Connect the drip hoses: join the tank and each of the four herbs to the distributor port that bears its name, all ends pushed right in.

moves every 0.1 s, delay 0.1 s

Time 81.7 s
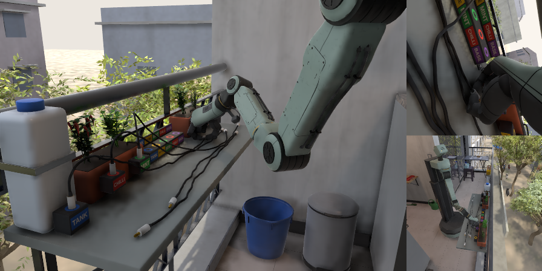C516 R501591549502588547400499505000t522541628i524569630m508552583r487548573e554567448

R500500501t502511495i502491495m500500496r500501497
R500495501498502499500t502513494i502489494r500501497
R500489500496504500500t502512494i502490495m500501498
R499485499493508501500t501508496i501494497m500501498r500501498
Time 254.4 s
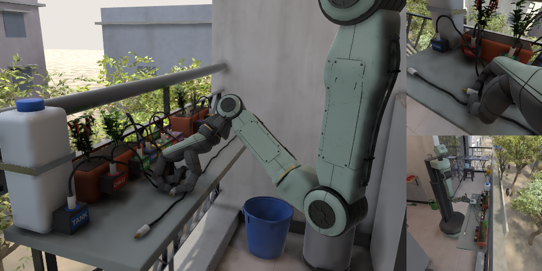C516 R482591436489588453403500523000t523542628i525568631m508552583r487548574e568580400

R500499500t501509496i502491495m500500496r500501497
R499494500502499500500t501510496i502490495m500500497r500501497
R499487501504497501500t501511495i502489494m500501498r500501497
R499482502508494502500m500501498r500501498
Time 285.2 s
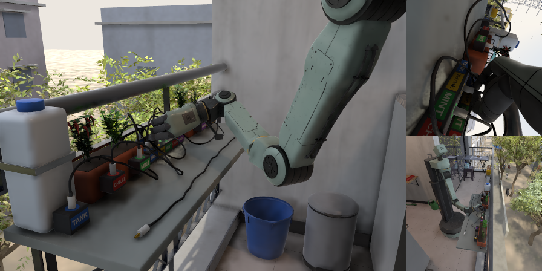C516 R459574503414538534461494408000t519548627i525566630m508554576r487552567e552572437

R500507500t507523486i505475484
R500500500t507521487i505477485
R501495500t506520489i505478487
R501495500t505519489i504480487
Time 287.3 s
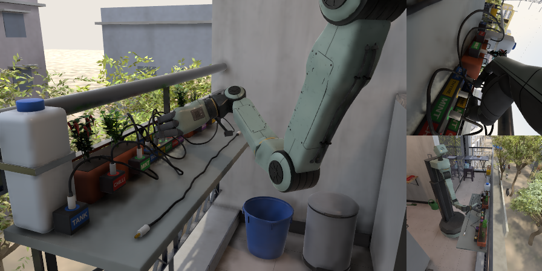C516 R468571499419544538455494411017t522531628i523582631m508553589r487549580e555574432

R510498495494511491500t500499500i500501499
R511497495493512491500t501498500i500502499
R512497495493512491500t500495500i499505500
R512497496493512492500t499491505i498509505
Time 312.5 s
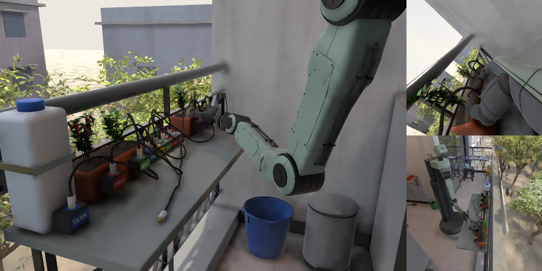C516 R495568567413510549549500587009t522536628i524577630m508553586r487548579e557575431

Ri500499500m500500503r500500501
hold
R501500500
hold
hold
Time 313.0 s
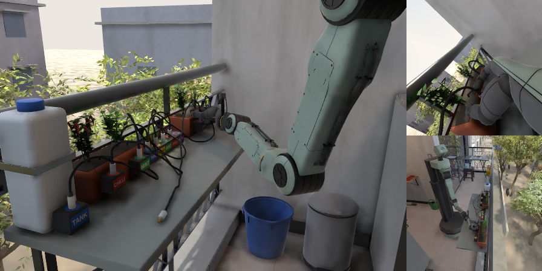C516 R495568567413510548549500587008t522537629i524576630m508553590r487549580e557575431

R510498492t500499500i500501500
R519496483500498499500t500497500i499502500
R521495476499494497500t500494500i499505500
R517493471498490496500t500491502i499508500
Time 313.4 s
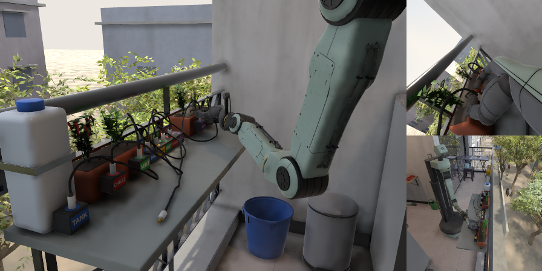C516 R500567562412511547547500588011t522535629i523578631m508553590r487549580e561577425

R512490463497486494500t500493500
R506488456497483493500
R499487453498482492500t500499499
R494487452499482492500
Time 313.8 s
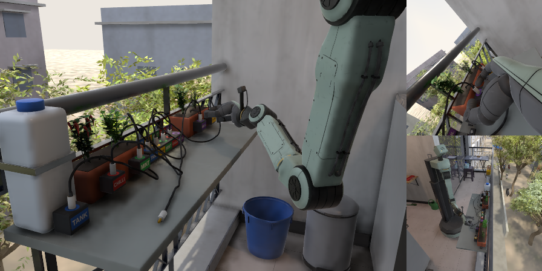C516 R504563547407520530531500595022t522527629i523585631m508553590r487549580e564579419

R491488452499482492500
R490491452499482492500
R490492452499482492500
R489493452500482492500
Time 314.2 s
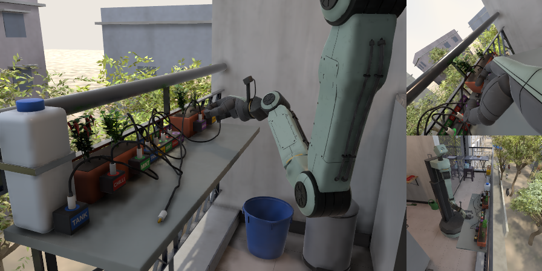C516 R501559524405532506506499600022t522527629i522585631m508553590r487549580e566580413

R489495452500481492500
R489496452501481492500
R489497452501482492500
R488497452502482492500
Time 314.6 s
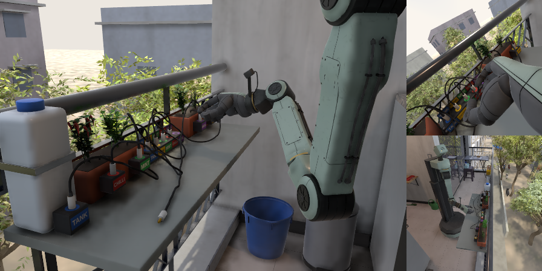C516 R496557499413545479477499597022t522527629i522585631m508553590r487549580e566580409

R488497452502482492500
R488498452503482492500
R488499452503482493500
R487499451503482493500
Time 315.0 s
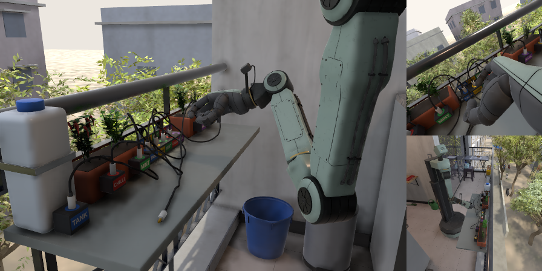C516 R493556480425555463456499590022t522527629i522585631m508553590r487549580e566580408

R487499451504482493500
R488500452505482493500t500501500i500499500
R488502452505482494500
R488503452505482494500i500499500
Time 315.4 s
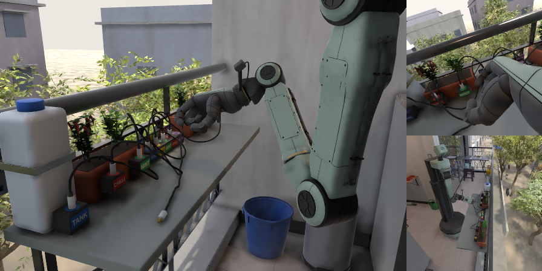C516 R488556458443565450434499575022t522527629i522585631m508553590r487549580e566580406

R488505451505482495500
R488507452506483495500t501505498i501495498m500500498r500500498
R489511453506483495500t500502500i500497500m499500500r500500499
R489515453506483496500t500504500i500496500m500500501r500500501
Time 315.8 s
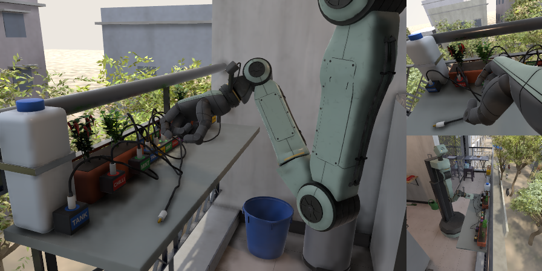C516 R484559436462574444417500555019t522529628i523583630m508553589r487549580e566580403

R490522456507483497500i500496501m500500501r500500501
R492528460507483497500t500503500
R494534468507483498500t500503500
R496539476507483498500t500501500
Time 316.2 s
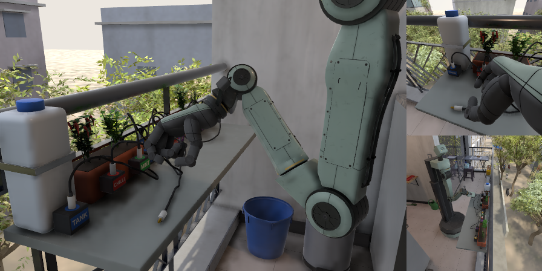C516 R481568417482581445405500532012t522533628i523578631m508553590r487549580e569580399

R498535486506486499500t500504499i501494498m500500498r500500498
R500525494505489499500t500500501i500499500m500499500r500499500
R500514498503494500500t500502499i500497499m500500499r500500499
Rt500500501i500503501m500500501r500500501
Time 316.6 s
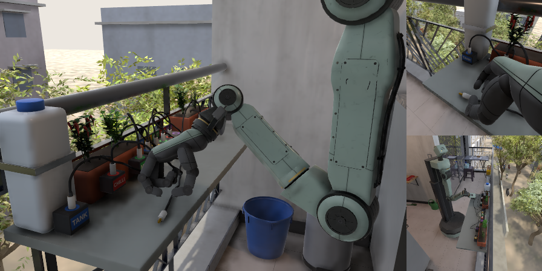C516 R481582410495587450401500510007t522536628i524574630m508552589r487548579e573580396

R500501500
hold
hold
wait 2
R501500500
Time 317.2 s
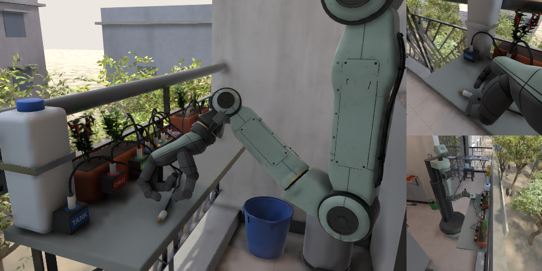C516 R481584410495587451400500509009t522536629i524577631m508552589r487548580e573580396

hold
hold
hold
R498505496501500500500
R496510493
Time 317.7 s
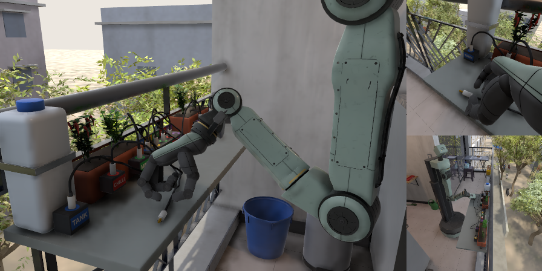C516 R481584410495587451400500509009t522536629i524577631m508552589r487548580e573580396

R495513492502500499500
R496513494
R498512496501501500500
R499509498
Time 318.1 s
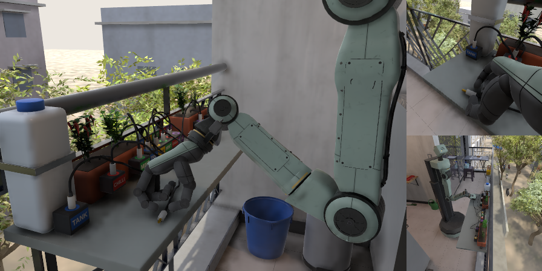C516 R479589407497588453400501509009t522536629i524577631m508552589r487548580e576580395

R500505499
hold
Rt500499500
Rt500501500i500498500
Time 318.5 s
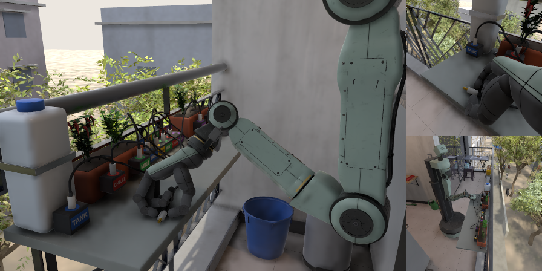C516 R479592407496588453400501510009t522537629i524577631m508552589r487548580e578580394

Rt500505500i500495500
Ri500495500
Rt500503500i501495500
Ri501495500
Rt500497500i500499500
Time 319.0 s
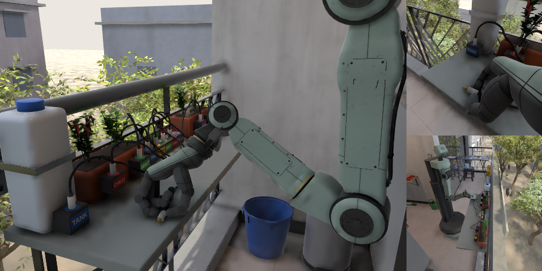C516 R479592407496588453400500510002t523541629i524572631m508552589r487548580e578580394

Rt500503497i500496497m500500499r500500499
Rt501510494i502491494m500500496r500500496
Rt502515492i503486492
Rt502513494m500500496r500500496
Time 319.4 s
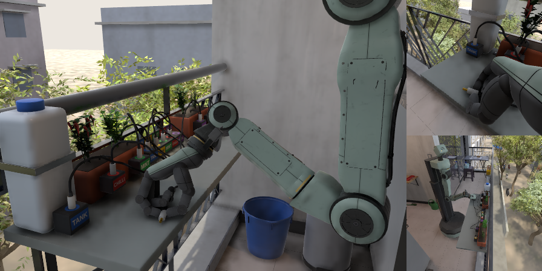C516 R479592407496588453400500510000t522541627i525569629m508552588r487548578e578580394

Rt502515494i502486493m500500496r500500497
Rt502511496i501489495m500500496r500500497
Rt501507498i499493497m500500496r500501497
Rt501506497m500500496r500501497
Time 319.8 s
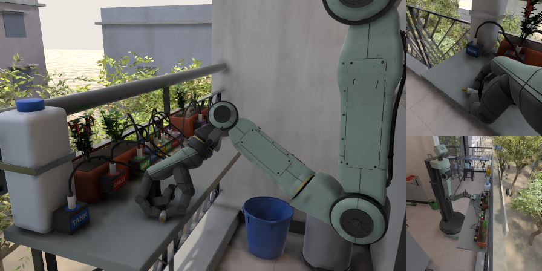C516 R479592407496588453400500510000t522542628i527568630m508552582r487548573e578580394

Rm500500496r500501497
R500499500i501494497m500500497r500501497
R500494500501499502500t501507497i501493497m500501498
R500487500503498504500t502509496i502492496m500501498r500501498
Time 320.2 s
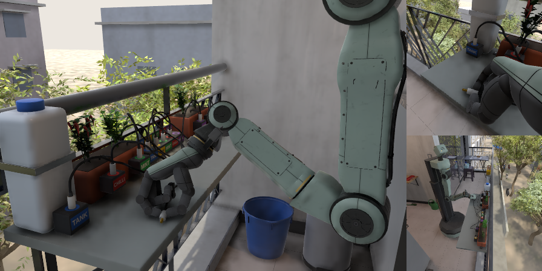C516 R479591407496588453400500510000t522542628i525568630m508552577r487550570e578580394

R501483500506496506500
R502482499508494509500t502510496i502491496m500501499r500501499
R503485499509493511500
R503488500509493512500i501490495
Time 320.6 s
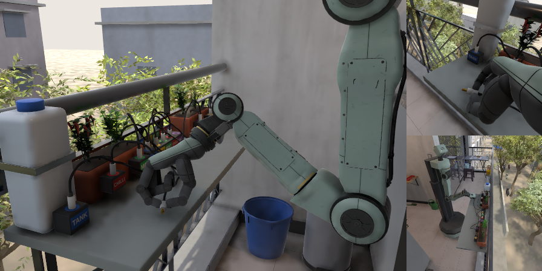C516 R479585407490591461401490503000t522542628i525568630m508554576r487551568e578580393

R503488504509493512500
R504486509509494512500
R504484514508495511500
R504482518508495510500
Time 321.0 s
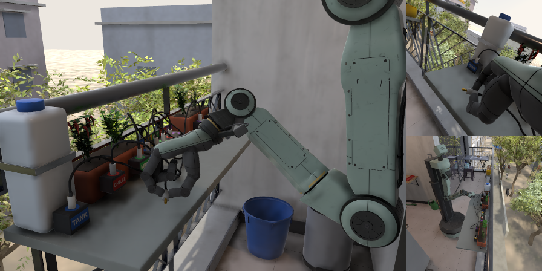C516 R480579409476593472404473491000t522542628i525568630m508554575r487551567e582579390

R504481522508495510500
R504480524508495510500t502512494i502489494
R505480525507495510500t502514494i502487493
R505480526507495509500t502516493i503486492
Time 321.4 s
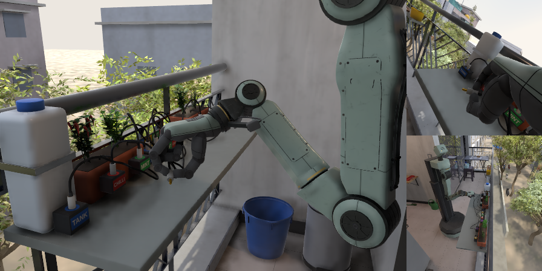C516 R481571419463591481411459480000t522542628i525568630m508554575r487551567e578579390

R504482527507496508500t503517491i504484490
R503485529507496508500t503517491i504483490
R504487531507496508500
R504489532507497508500
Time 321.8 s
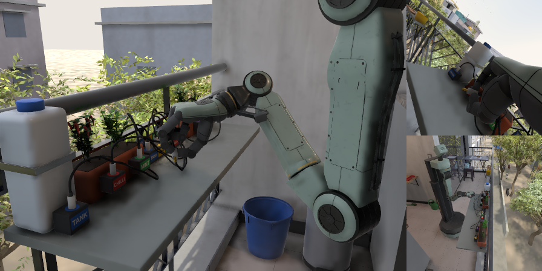C516 R483562431452587488419450469000t522543628i524568631m508554575r487551567e571580396

R504490533507497507500t502516492i503485491
R504491534507497507500t502515492
R504492535507497506500t502511495i502489494m500500499r500501499
R503493535508497505500t502508496i500491495
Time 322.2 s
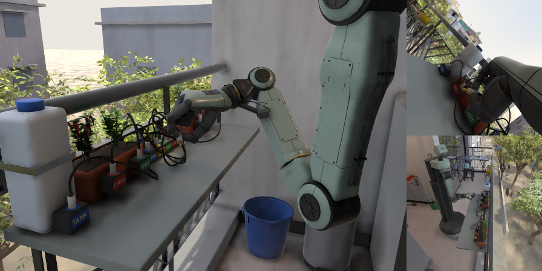C516 R484557446442581494427445459000t522542629i527568631m508554575r487551567e565580405

R503493535508497505500
R504494534508497505500i500492495m500500501
R504495535509497505500r500500501
R504495535509497505500
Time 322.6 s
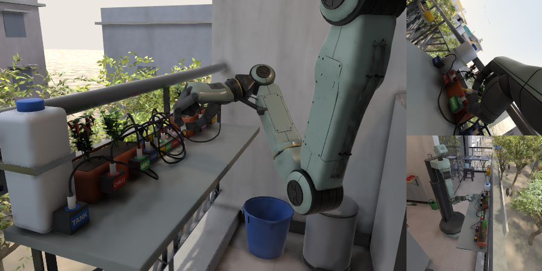C516 R486554462435576500434444449000t522542629i525568631m508554575r487552566e562579418

R503495535509497504500
R503495534509497503500t502509496
R503496534510497503500
R504496534511497504500
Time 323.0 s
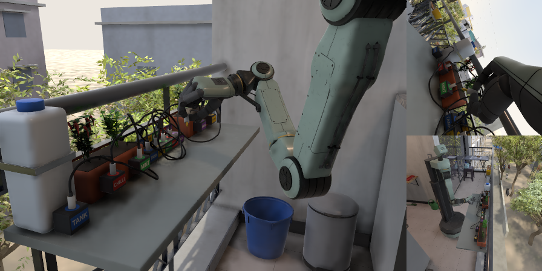C516 R487552477430571506441448439000t523542629i524568631m508554576r487552567e560576430

R504496533511496504500
R504497533511496503500
R503497533511496503500
R503497532512496503500t502510495i502490495
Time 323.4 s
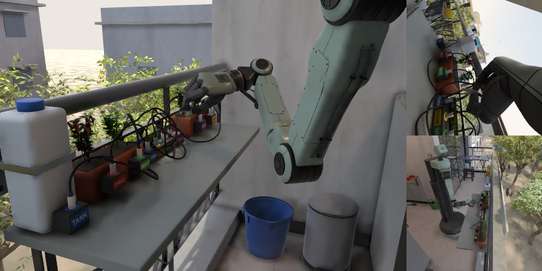C516 R489550493425565513448455427000t523542629i524568631m508554576r487552567e559571441

R503497531513496504500t502512494i502489494
R503497531513496504500
R503498531513496504500i502488494
R503498530513495504500t502511495i502490495
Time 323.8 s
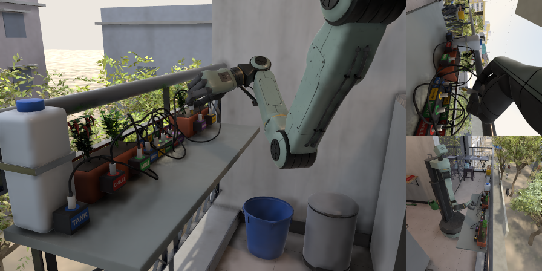C516 R490548507420557519457467416000t523542629i524568631m508554576r487552567e559566452

R503498527514495504500t502509496i502491496r500500499
R503498523514495504500t502511495i502490494
R502499518514494504500t502512494i502489493
R502500513513494504500i502488493
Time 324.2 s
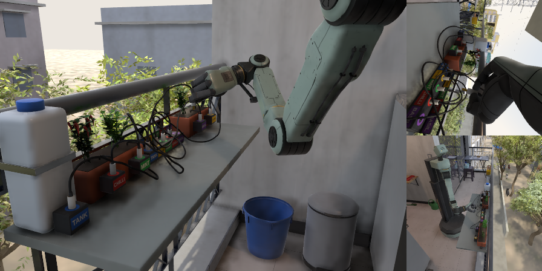C516 R491547519415547523466482408000t523542629i525568631m508554576r487552567e559560461

R501500507508497502500r500500501
Rt502511495i502489494
Rt502508496i502492496
hold
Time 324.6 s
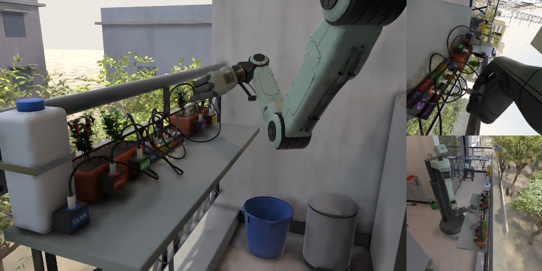C516 R491547523412541523472493404000t523542629i524568631m508554576r487552567e559558463

hold
Ri501492496
hold
hold
